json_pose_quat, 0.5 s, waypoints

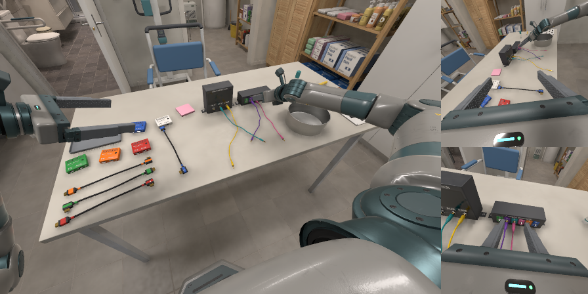R 740 -543 65, 81 -6 -58, -7 -100 0, 54. L 591 64 259, 35 -82 -45, -93 -36 -6, 128. Base. Camera 126 -35 556, 60 -28 -75, -42 -91 0
{"right": {"position": [0.740, -0.543, 0.065], "rotation": [0.016, 0.888, -0.030, 0.458], "gripper": 0.054}, "left": {"position": [0.591, 0.064, 0.259], "rotation": [0.274, 0.694, -0.495, 0.445], "gripper": 0.128}, "base": [0.000, 0.000, 0.000]}

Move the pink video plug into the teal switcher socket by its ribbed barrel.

{"right": {"position": [0.707, -0.541, 0.127], "rotation": [0.012, 0.890, -0.027, 0.455], "gripper": 0.128}, "left": {"position": [0.590, 0.064, 0.259]}}
